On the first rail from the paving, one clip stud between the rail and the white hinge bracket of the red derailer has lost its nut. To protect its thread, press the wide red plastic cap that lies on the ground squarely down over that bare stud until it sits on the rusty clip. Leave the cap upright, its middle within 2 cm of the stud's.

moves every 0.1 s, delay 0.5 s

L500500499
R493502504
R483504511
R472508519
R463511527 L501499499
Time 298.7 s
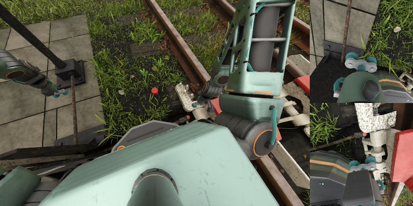C566 R572654317501600500594499534040e566524337 L369628321500600499594501535040e388519267

R458513533
R455514537
R455514537
R455514537 L500501501
R455514537501500500500 L500501500
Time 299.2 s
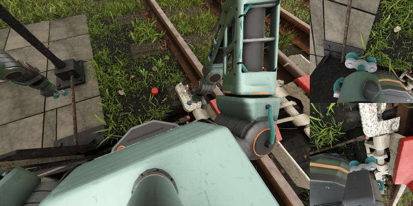C566 R561657325501600500594500535040e553526338 L369627320500600499594501535040e388518266

R455514537 L500500500
R456513536
R456514535
R457516533
R457519533 L500500499
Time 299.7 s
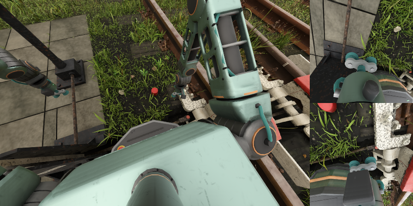C566 R539664343500600499594500535040e537530338 L369628321500600499594501535040e388519267

R459523532
R462528530
R467536527
R472544522
R481545515501500501500
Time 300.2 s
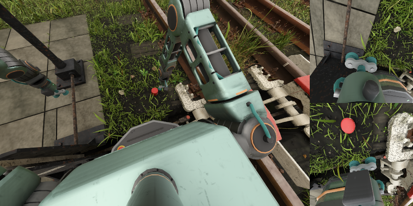C566 R514674363501600499594500535040e523544338 L369628321500600499594501535040e388519267

R491539508
R497527504
R500513501
hold
hold
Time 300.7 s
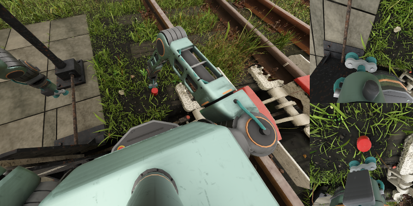C566 R498691375501600499594500535040e517564339 L369628321500600499594501535040e388519267

hold
hold
R501508498500501500460
R502517496
R502522496500500500500
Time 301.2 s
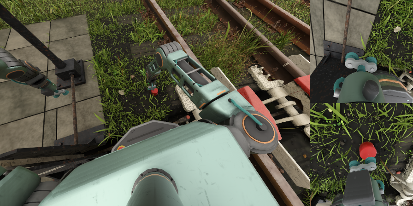C566 R496700376500600500594500535040e517578339 L369628321500600499594501535040e388519267

R501521497
R500517498
R501513499
R501508499
R500505499
R500504499
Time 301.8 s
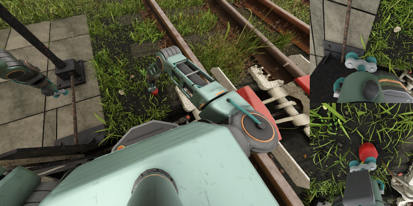C566 R497707375500600500594500535000e518586338 L369628321500600499594501535040e388519267

R500503499
hold
hold
R501491499
R502479499
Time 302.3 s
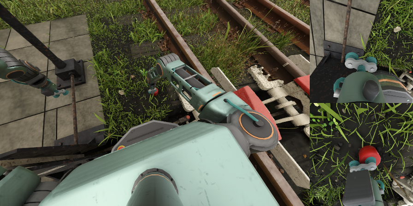C566 R497712375501600500594499535000e517590337 L369628321500600499594501535040e388519267

R507464500
R515455499
R524453500
R532455501
R540461502
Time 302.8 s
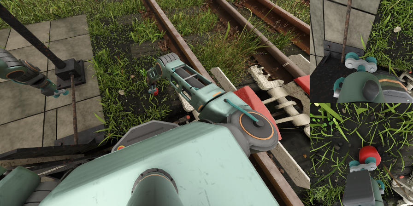C566 R497709375502600501594498535000e517586337 L369628321500600499594501535040e388519267

R545466503
R548475503
R552481503
R554489503
R556495504
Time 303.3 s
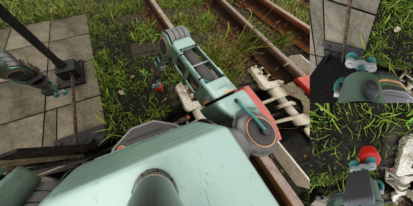C566 R511686376502600501594498534000e523559341 L369628321500600499594501535040e388519267

R556499505
R556500504499500503500
R555500504
R554501504
R547501503
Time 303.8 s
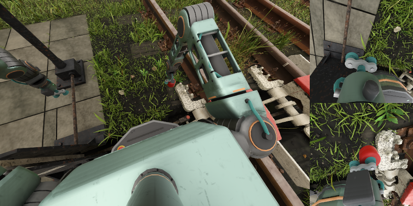C566 R535677378502600501594498534000e535550344 L369628321500600499594501535040e388519267

R537500502499500502500
R520500501
R508500500
hold
hold
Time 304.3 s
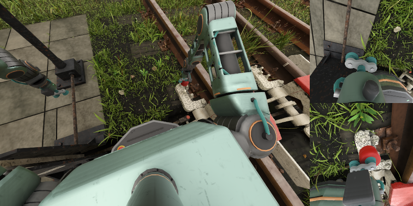C566 R566677380501600500594499534000e555550347 L369628321500600499594501535040e388519267

hold
R499500499499500503500
R505500500
R516501501
R528501502
R535501502
R539504502500500502500
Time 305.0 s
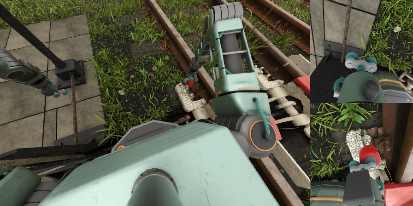C566 R571677381501600500594499534000e559551347 L369628321500600499594501535040e388519267

R538509502
R532518502
R517529501
R506533500
R501530500
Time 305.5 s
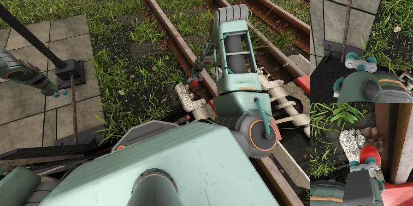C566 R582677382500600499594500534000e565553347 L369628321500600499594501535040e388519267

R499522500
R499515499
R500509499
R500507499
R500507499
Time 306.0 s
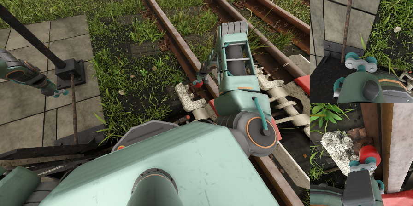C566 R595690382500600500594500535000e574568348 L369628321500600499594501535040e388519267

R500507499
hold
hold
R500505499500500501530
R500503499
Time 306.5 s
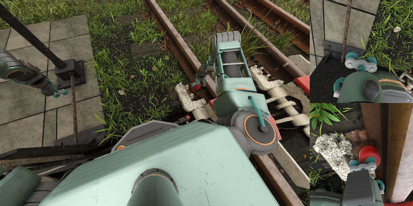C566 R595695383501600500594499534000e574573348 L369628321500600499594501535040e388519267

R500500499
R500498499
R500490499
R500484499
R500474498
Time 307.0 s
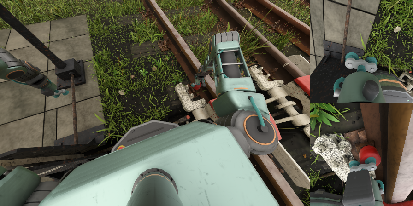C566 R595695383503600501594497534000e573573348 L369628322500600499594501535040e388519268

R498465498
R494458497
R490457496499499500500
R488461495
R488468495
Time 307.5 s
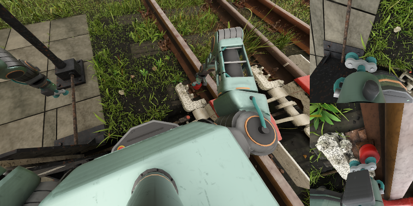C566 R595691382500600500594499534040e574569348 L369628321500600499594501535040e388518267

R492482496
hold
hold
R500501500
hold
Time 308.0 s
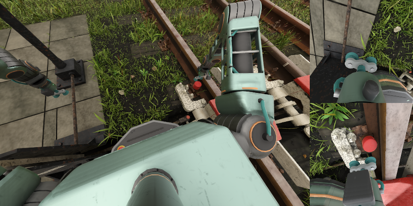C566 R590670381500600500594500535040e571549346 L369628321500600499594501535040e388519267

hold
hold
hold
hold
hold
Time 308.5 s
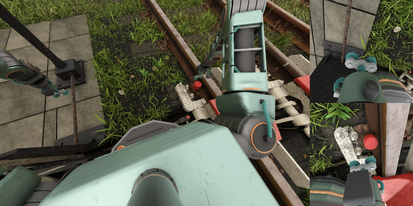C566 R589668380500600500594500535040e569544345 L369628321500600499594501535040e388519267

hold
hold
hold
hold
hold
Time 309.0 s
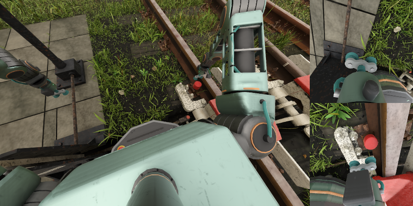C566 R589668380500600500594500535040e569544345 L369628321500600499594501535040e388519267

hold
